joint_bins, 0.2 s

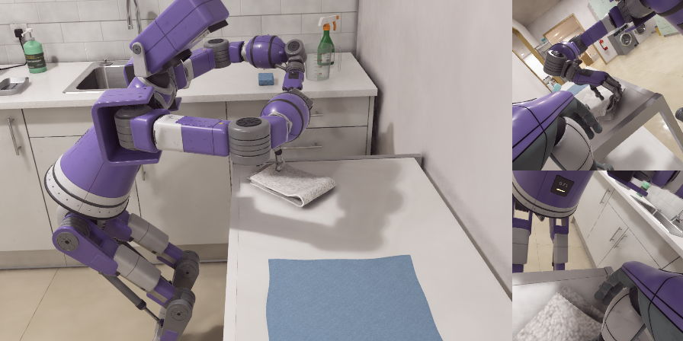R joints 125 31 -93 101 124 -77 -69, 411 -22 42, 2 -7 -100, -71 70 -6, 61, tips 15 9 124, 21 85 125, 4 85 125, -13 85 121. L joints 129 63 -94 86 -37 80 102, 489 221 113, -4 -25 -97, 13 96 -25, 45, tips 15 -17 124, 21 -77 125, 4 -77 125, -12 -77 122. Torso joints 338. Camera 375 -1399 712, 0 89 -45, 100 -2 -3

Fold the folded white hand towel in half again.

125 129 124 128 126 133 125 162 128 128 128 128 128 128 128 128 128 128 128 128 128 128 128 128 128 128 128 120 128 128 128 128 128 128 128 128 128 128 128 128 129
